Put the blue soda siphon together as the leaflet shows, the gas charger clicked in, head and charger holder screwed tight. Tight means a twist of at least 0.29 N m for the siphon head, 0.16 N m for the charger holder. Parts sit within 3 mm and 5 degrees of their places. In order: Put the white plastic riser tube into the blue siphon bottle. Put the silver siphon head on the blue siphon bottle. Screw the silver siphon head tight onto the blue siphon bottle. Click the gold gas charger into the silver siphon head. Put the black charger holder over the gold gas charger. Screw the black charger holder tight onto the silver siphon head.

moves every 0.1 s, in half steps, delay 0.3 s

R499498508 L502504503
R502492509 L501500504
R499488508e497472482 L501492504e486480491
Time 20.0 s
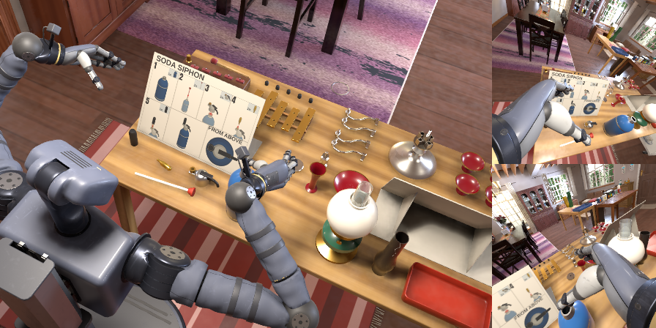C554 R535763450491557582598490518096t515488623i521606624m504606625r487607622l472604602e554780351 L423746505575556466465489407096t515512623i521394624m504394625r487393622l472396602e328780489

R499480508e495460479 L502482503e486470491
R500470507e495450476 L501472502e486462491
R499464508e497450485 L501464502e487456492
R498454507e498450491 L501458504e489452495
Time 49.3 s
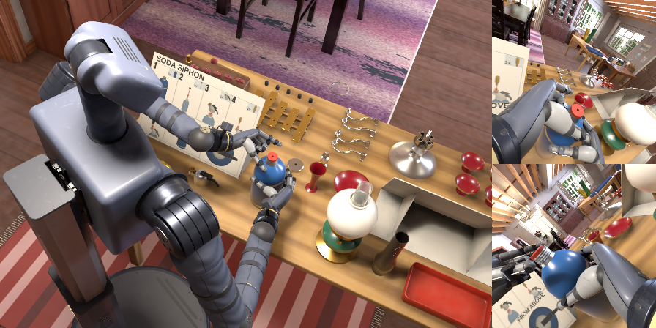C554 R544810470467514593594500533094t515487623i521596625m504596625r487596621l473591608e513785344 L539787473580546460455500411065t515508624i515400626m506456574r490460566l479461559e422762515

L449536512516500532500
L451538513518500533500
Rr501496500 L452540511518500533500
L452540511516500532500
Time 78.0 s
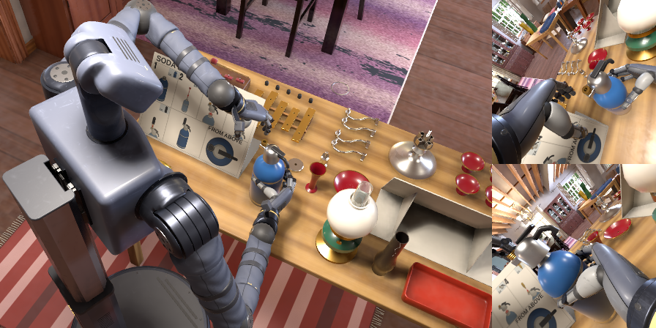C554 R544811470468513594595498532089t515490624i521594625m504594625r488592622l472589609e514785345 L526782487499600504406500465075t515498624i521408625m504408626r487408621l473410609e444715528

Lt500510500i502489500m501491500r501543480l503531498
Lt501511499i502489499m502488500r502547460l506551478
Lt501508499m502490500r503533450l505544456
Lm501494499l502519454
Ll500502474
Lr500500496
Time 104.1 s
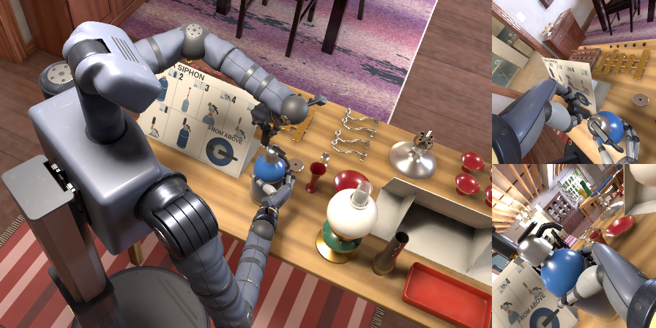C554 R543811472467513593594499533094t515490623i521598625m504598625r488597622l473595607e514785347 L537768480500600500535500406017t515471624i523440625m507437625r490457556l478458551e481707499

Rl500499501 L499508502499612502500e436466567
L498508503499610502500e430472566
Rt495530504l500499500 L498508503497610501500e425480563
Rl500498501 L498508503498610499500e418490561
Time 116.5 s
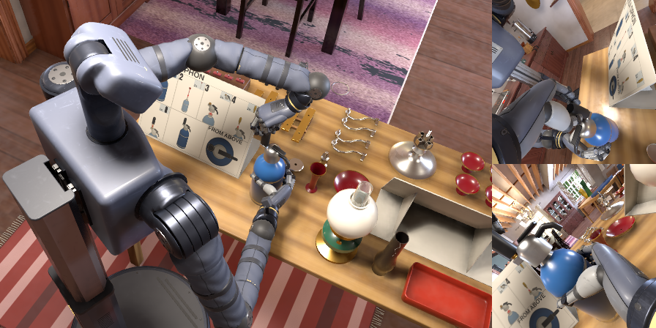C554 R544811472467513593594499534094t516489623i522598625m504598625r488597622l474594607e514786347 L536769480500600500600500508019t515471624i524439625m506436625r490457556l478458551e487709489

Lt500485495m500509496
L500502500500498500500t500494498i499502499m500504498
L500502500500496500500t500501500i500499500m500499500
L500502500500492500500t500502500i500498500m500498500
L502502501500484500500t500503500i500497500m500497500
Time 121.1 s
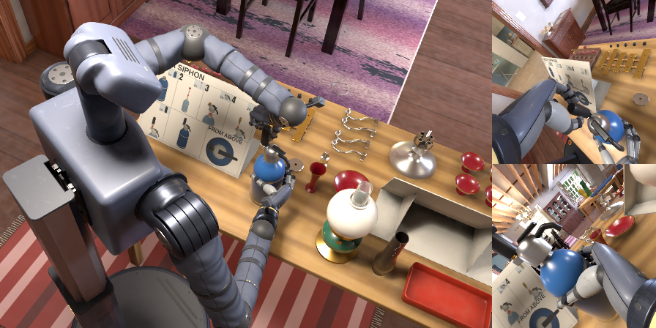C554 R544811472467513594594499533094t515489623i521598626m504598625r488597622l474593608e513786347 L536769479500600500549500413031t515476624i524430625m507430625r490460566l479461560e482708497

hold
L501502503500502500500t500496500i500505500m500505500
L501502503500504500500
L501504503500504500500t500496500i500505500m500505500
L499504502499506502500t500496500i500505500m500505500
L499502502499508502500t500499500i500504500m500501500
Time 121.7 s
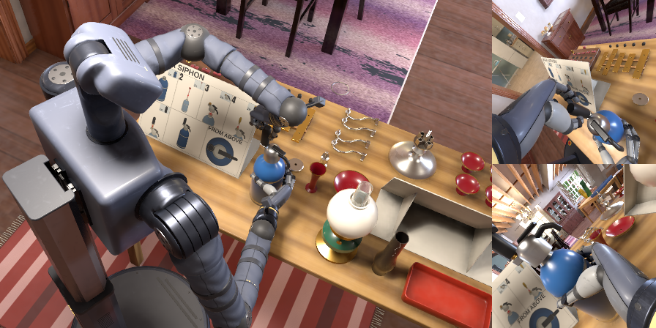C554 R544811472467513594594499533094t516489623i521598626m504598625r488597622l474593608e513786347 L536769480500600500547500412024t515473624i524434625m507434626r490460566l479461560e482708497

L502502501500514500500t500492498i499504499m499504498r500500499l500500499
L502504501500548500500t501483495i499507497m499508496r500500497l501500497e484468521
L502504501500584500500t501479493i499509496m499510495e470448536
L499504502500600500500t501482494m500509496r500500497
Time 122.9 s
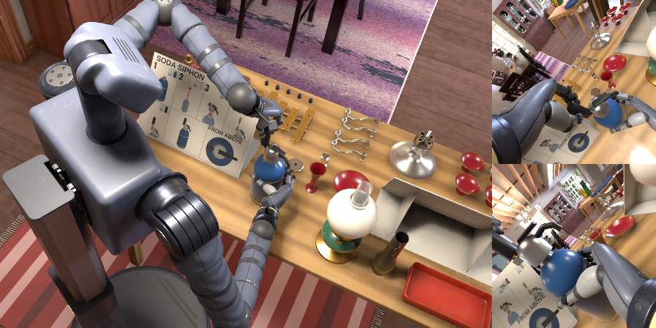C554 R544811472467513594594499533094t516489623i521598626m504598625r488597622l474593608e514786347 L536769479499600501413499450018t516470624i524438625m506436625r491460559l479461553e458698520

L501504503497572501500t500482494i498510497m500510496r500499499e472486512
L501502503497564501500r500498499l500499499
L502502504498562499500i498509497
L503502502498562499500t500483494e491546511
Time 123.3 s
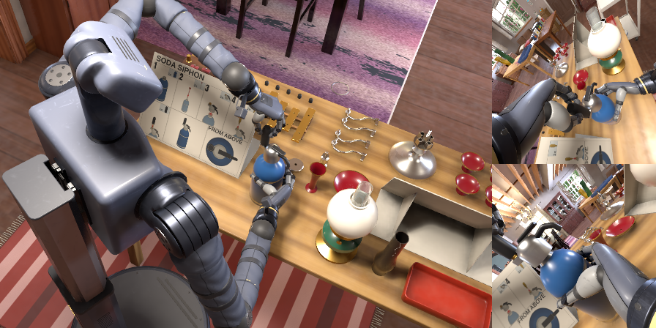C554 R543811472467513593594499533094t516489623i521598626m504598625r488597622l474593608e514786347 L535769479499600501401499515018t516470624i524438625m506436625r490459557l479460552e448696525

L502502501498562499500e497576510
Re501498498 L501502503497568501500e506596501
L502502504500580500500t500480493i499509497r500499499l500499500e521592487
L502504504500590500500
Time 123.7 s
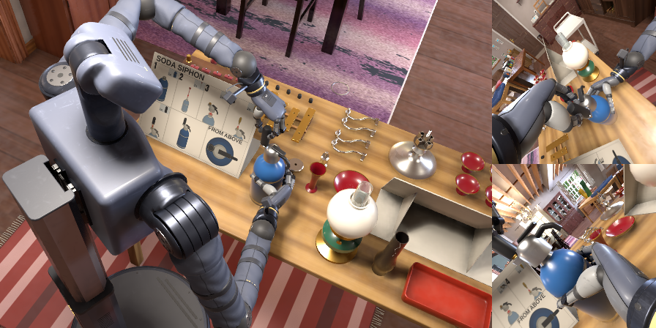C554 R544811472467513594594499533094t516489623i521598626m504598625r488597622l474593608e513786347 L536769479500600500418500558018t516471624i523438625m506437625r490458556l478459551e447706527

L501502503500598500500
L502502501500602500500
L503504502500604500500e585486436
L503504502502604501500
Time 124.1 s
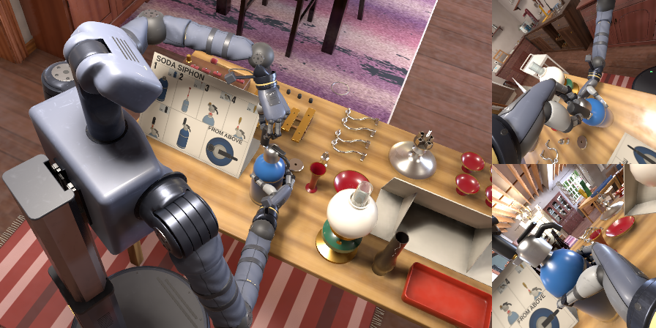C554 R543811472467513594594499533094t516489623i521598626m504598625r488597622l474593608e514786347 L535769480500600500470500596018t516470624i524438625m506436625r490457556l478458551e456721521

L503502502503604499500e581474420
L503502502503604499500
L503504502504604500500
L502502501504604500500e556460424
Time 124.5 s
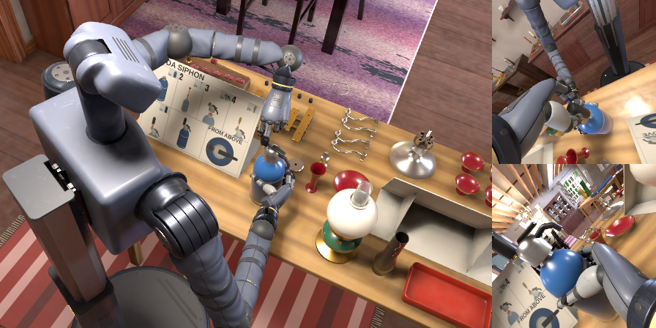C554 R544811472467513594594499533094t516489623i521598626m504598625r488597622l474593608e514786347 L536769480500600498554501584018t516470624i524438625m506436625r490457556l478458551e474719507

L503502502504604500500e540438438
L502502504504590500500e527446453
L502502504503552502500
hold
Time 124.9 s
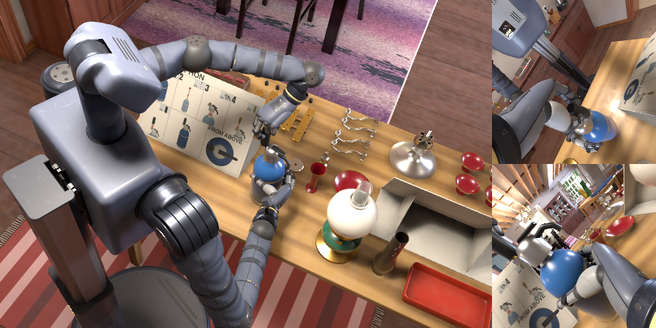C554 R544811472467513594594499533094t516489623i521597626m504598625r488597622l474593608e514786347 L536769480500600499597500523018t516470624i524438625m506437625r490457556l478458551e485712492

L501502505503504499500
Rt496528504i498480501m499490500r500496500l499499500 Lt499480493i498510496
hold
hold
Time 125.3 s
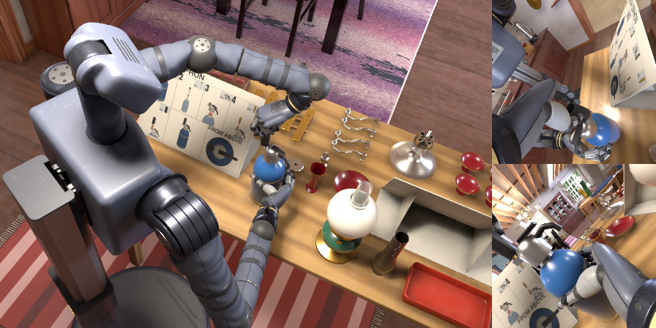C554 R544811472467513594594499533094t516489623i521597626m504597625r488596622l474593608e514786347 L536769480499600499600501508018t516470624i524438625m506437625r490457556l478458551e487709488

Lt500479493i498510497m500511496
Lt500478493i498511497
hold
Lt500479493
Li498510497m500511496
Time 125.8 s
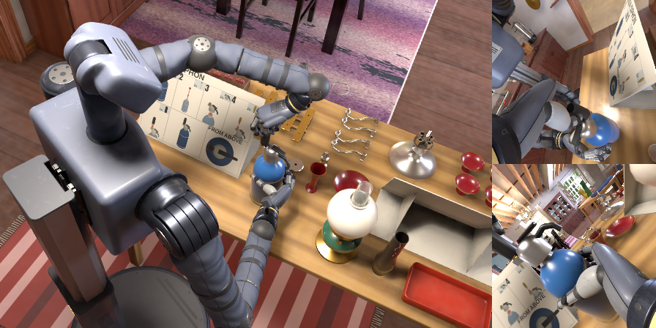C554 R544811472467513594594499533094t516489623i521597626m504597625r488596622l473593607e514786347 L536769480499600500600501508018t515470624i524438625m506436625r490457556l478458551e487709489

Lt500480494m500510496
Lt500482494i499509497m500509496
L501502503500498500500t500492498i500504499m500504499
L502502501500496500500t500501500i500499500m499500500
L501502503500492500500t500502500i500498500m500498500
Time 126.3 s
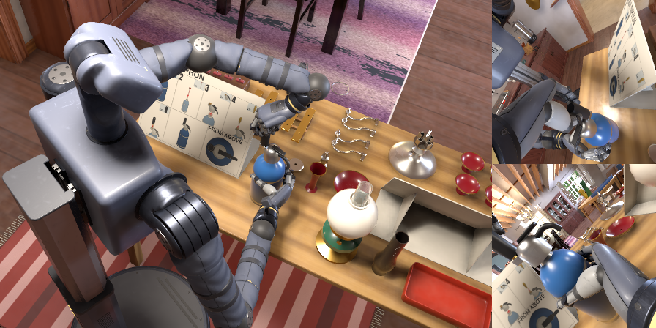C554 R544811472467513594594499533094t516489623i521597626m504597625r488596622l473593607e514786347 L536769480499600500600501508019t515471624i523438625m506436625r490457556l478458551e487709488

L501502503500484500500t500503500i500497500m500497500
L501502503500456500500t500503500i500496500m500496500
L501504503501422498500t500504500i500495500m500496500r500501502l500501501
L501504503498404499500t500502500r500502506l501502505
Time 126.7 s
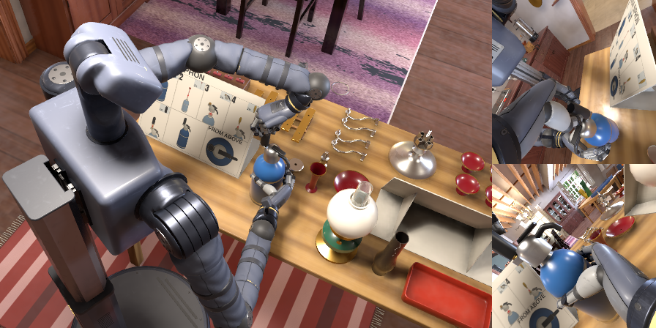C554 R544811472467513594594499533094t516489623i521597625m504598625r488596622l473593607e514786347 L536769480499600500599501513023t515473624i524436625m506434626r490457556l478458551e487710489

L500504504498398499500r500501505l500502504
L500502504500398500500i500499500r500501503l501502506e438500584
L499502502498398499500r500502504
Rl501500500 L498502499498396499500l501501504e421488586
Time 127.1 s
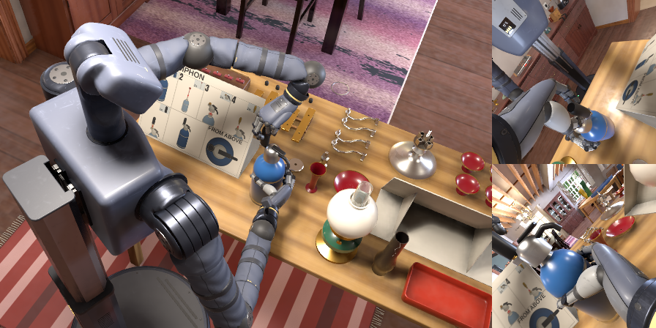C554 R544811472467513594594499533094t516489623i521597626m504597625r488596622l473593607e514786347 L536769480500600500575500566031t514476624i524431625m506430626r490459559l478460554e480713500

L497502501498396499500
L499502502498398499500r500500502e416476569
Rm500490500r501495501l499499501 L500504500498398499500
L500502500499404497500e440448537
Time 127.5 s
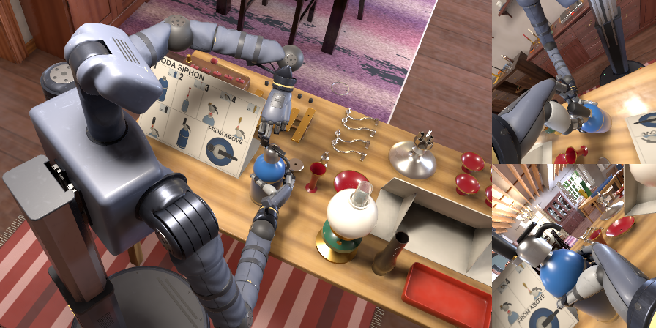C554 R544811472467513594594499533094t515489623i521597625m504597625r488596622l473593607e514785347 L536769480499600501507499600031t514476624i524430625m506430626r490461564l479461559e463712517

L500504500499414497500r500499501
Rt495528504i499481501r500496500l500499500 L500502500498422499500
L501502498498436499500e489416491
Rl501498501 L502504501500450500500
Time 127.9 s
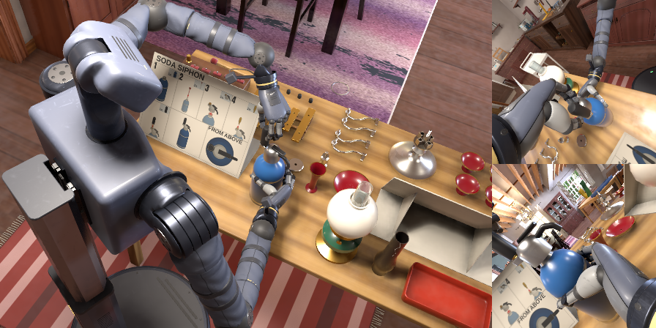C554 R544811472467513594594499533094t516489623i521597625m504597625r488596622l472593608e514786347 L536769480499600501438499579031t514476624i524430625m506430626r490460565l479461559e450702525

Rl500501500 L502504501500454500500
L500504500500454500500
Rl500499501 L500504500499454502500e512450472
L500504500499450502500e500500500
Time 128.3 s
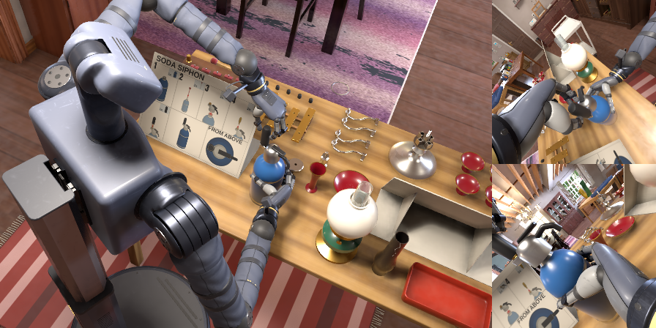C554 R544811472467513594594499533094t516489623i521597625m504597625r488596622l473593608e514786347 L536769480500600500408500539031t514476624i524430625m506430626r490460566l479461559e451686521

L502504501500448500500e494532518
L502502504501448498500e499544518
L502502504500434500500e515546506
L503504502500414500500
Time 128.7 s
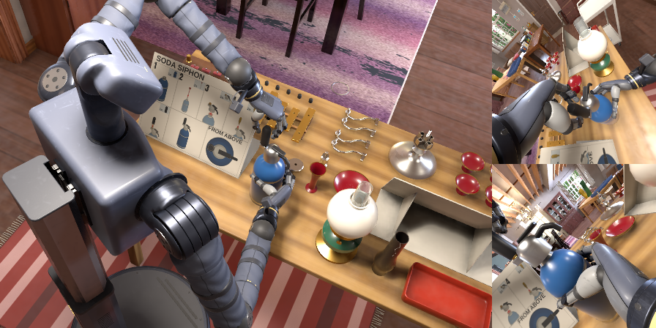C554 R544811472467513594594499533094t516489623i521597625m504597625r488596622l473593608e514786347 L536769479499600500400499504031t514476624i524430625m506430626r490460566l479461559e452684519

L504504500502402501500
L504504500502398501500e568496447
L503504499502396501500
L502504501502396501500
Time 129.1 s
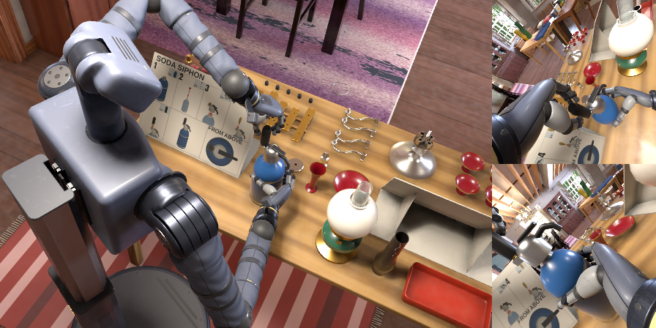C554 R544811472467513594594499533094t515489623i521597625m504598625r488596622l473593608e514785347 L536769480500600500416500446031t514476624i524430625m506430626r490460566l479461559e459692517

L501504503501396503500e561516438
L501504503499398502500
L502504501500398500500e542544455
L502506501499398502500e539574460
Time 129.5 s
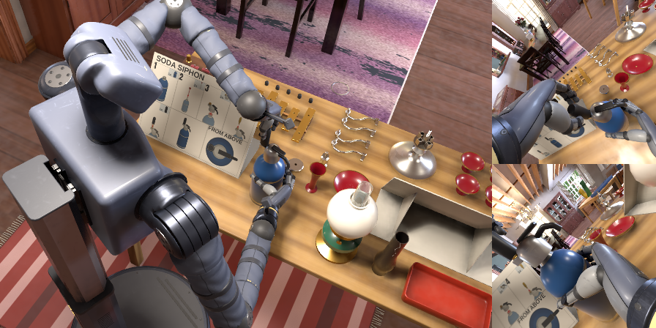C554 R544811472467513594594499533094t516489623i521597625m504597625r488596622l473593608e514786347 L536769480500600500478500402031t514476624i524430625m506430626r490460566l479461559e474695505

L499506502501424503500
L499506502501466503500
hold
hold
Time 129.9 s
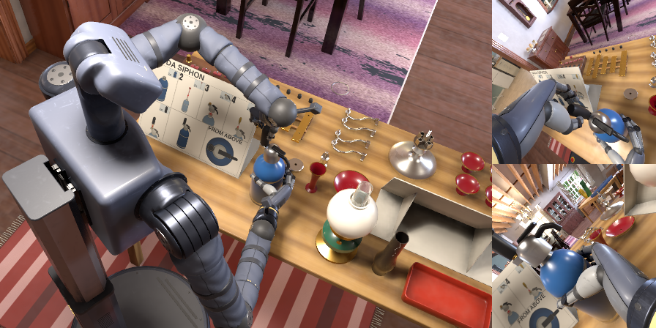C554 R544811472467513594594499533094t516489623i521597625m504597625r488596622l473593608e514785347 L536769480500600500546500411031t514476624i524430625m506430626r490460566l479461559e482707497

Rr500495501l501500500
hold
hold
L501504503
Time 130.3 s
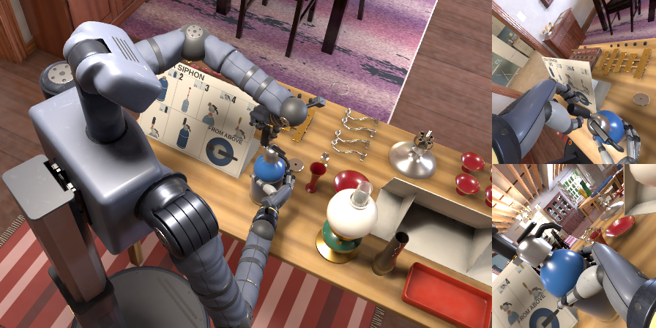C554 R544811472467513594594499533094t516489623i521597625m504597625r488596622l473593608e514785347 L536769479499600500549500413031t514476624i524430625m506430626r490460566l479461559e482707496

Rr500496500
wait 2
L501504503500502500500t501496500i500505500m500506499
L501504503500504500500
L501502503500504500500t500496500i500505500m500506500
L501502503500504500500t500496500i500505500m500505500
L501504503500506500500t500495499i499503499m500502499
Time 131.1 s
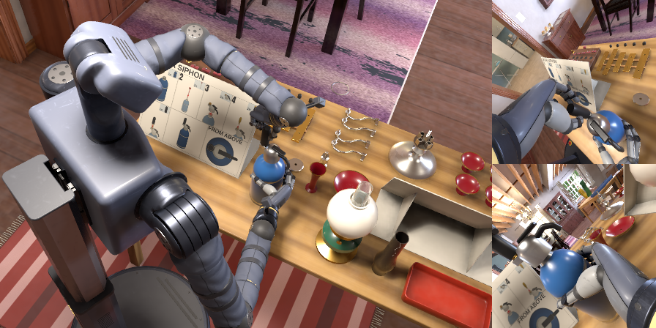C554 R544811472467513594594499533094t515489623i521597625m504598625r488596622l474593608e514785347 L536769480499600500547501412025t515473624i524434626m506434625r490460566l479461559e482707497

L502504501500516500500t501484495i499507497m500507496r500500497l500499498e491498511
L502504501498548499500t503474491i498511496m500511495l501500497e481500528
Rr500495501l499499500 L500504500498584499500t502481493i499508497m500509496l501500497
L499502502500600500500t501480493i499510497m499511496r500500497l501500497
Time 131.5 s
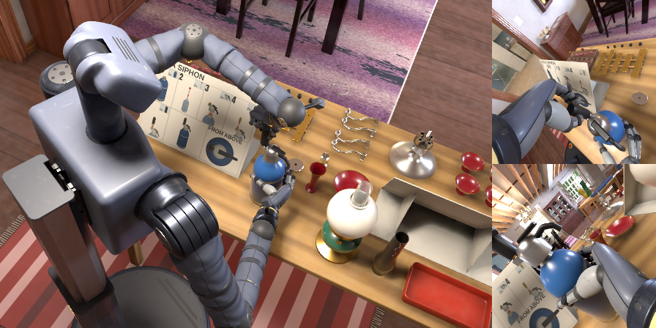C554 R544811472467513594594499533094t516489623i521597625m504597625r488596622l474593608e514785347 L536769480499600500541501409020t515472624i523437625m506435625r490460565l479461559e481707498

L499502502500602500500t500479493
L501502503500602500500t500477492i498512497m499513495r500500497l500500498
Rr500496500l500499501 L501502503500602500500t500474490i498512496m500513494r499500497l500500498e432472562
L498502503497602501500l500500498
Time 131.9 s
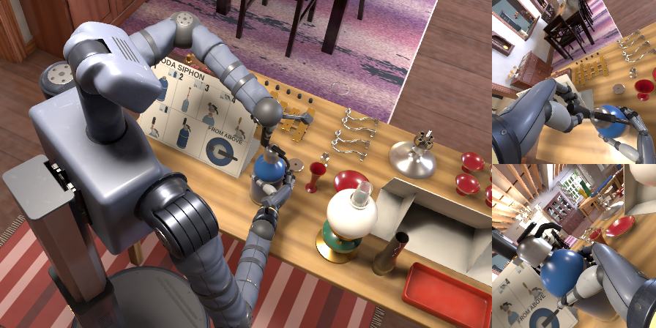C554 R544811472467513594594499533093t515489623i521597625m504597625r488596622l473593607e514785347 L536769479500600500473500404018t517470624i524438625m505436625r491460561l479461555e472704508

L498502503497602501500t499475491i498510496m500512495r500499497l500499498e424486556
L498502503498602499500t499477492r500499498
L498502503498600499500t498478492i498509497m500511495l500499499e438488536
L500504504498588499500t498479493r500499499l500499499
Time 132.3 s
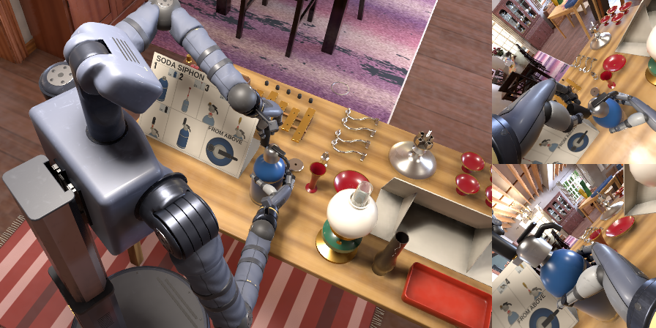C554 R544811472467513594594499533094t516489623i521597625m504597625r488596622l473593608e514786347 L536770479499600500413499450017t517470624i524439625m505436625r490460558l479460553e458701520

L500504504497574501500t498480493i498509497
L501502505497566501500t498481493r500499499l500499499
L502502504498562499500r499499499
L502502504498562499500
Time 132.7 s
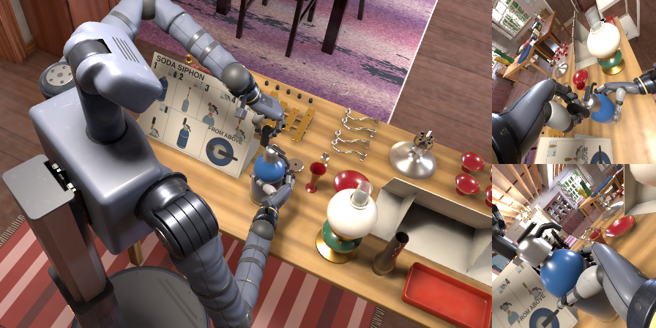C554 R543811472467513594594499533093t515489623i521597625m504597625r488596622l473593608e514786347 L535770479499600501401499515018t516470624i524438625m505436625r490459557l478459552e448700526

L504502505497562501500t498480493r499499499e500562504
L504502505497568501500e505592499
L503502506497580501500e526590483
L503502506499590502500
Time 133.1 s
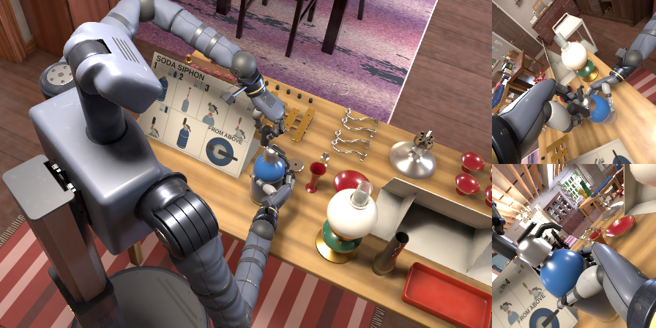C554 R544811472467513594594499533094t516489623i521597625m504598625r488596622l473593608e514786347 L535770479500600501419499559018t516470624i524438625m505436625r490458556l478458551e447708527

L502502504499596502500
L503502502499600502500
L503504502498602503500e589490434
Rr501495501l500498501 L503502502498604503500e590472425
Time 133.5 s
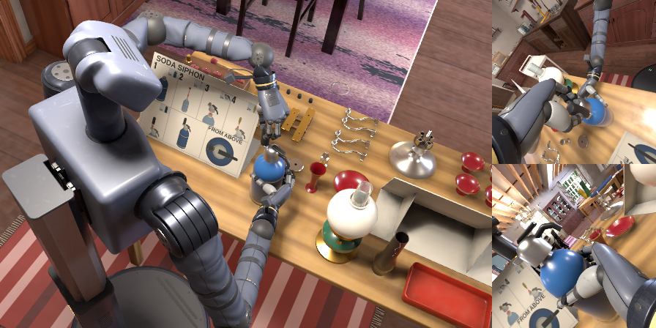C554 R544811472467513594594499533093t516489623i521598625m504598625r488596622l473593608e514785347 L535770480501600501481499598018t516470624i524438625m505436625r489457556l478458551e456721521

L503502502499604502500
L504502500502604501500
L504502500502604501500e568476414
Rr500496500l501498501 L504502500501602503500e552456422
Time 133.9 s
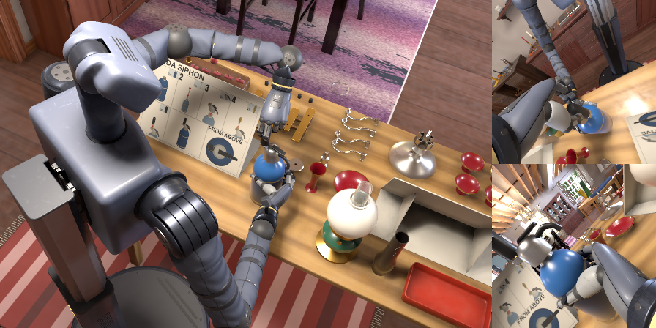C554 R544811472467513594594499533094t516489623i521597625m504597625r488596622l473593608e514786347 L535770480501600500548500588018t515470624i524438625m505436625r489457556l478458551e474719507

L503502499501602503500e541442436
L503502499502588501500
L503502499501548503500t498479493e510476475
hold
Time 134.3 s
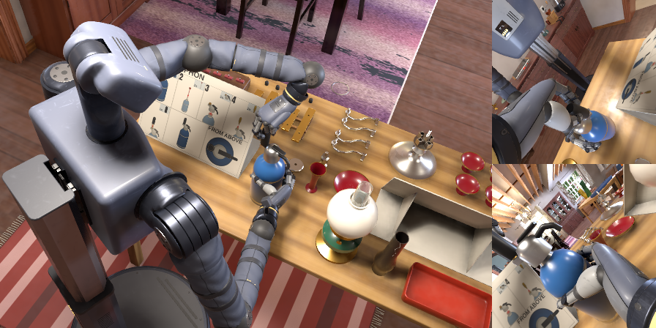C554 R544811472467513594594499533093t516489623i521597625m504597625r488596622l473592608e514786347 L536770480501600500596500529018t515470624i524438625m505436625r489457556l478458551e485712492

Lt498481493i499508497r500499500
L500502500t497486496i499505499m501509497
hold
Lt498491497i499503499m500505498
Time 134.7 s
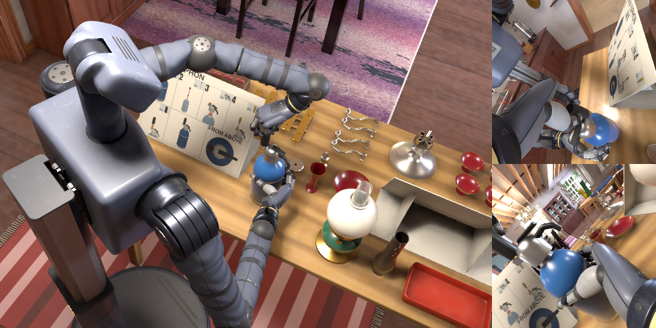C554 R544811472467513594594499533093t516489623i521597625m504597625r488596622l473592608e514785347 L536770480499600500600501509018t515470624i524439625m505436625r489457556l478458551e487709489

L502502501500498500500t500498499i500501499m499501499
L502502501500494500500t501501500i500499500m499499500r500501500
L502502501500488500500t501502500i500498500m499498500
Rl500499500 L500502500500470500500t500503500i500497500m500497500
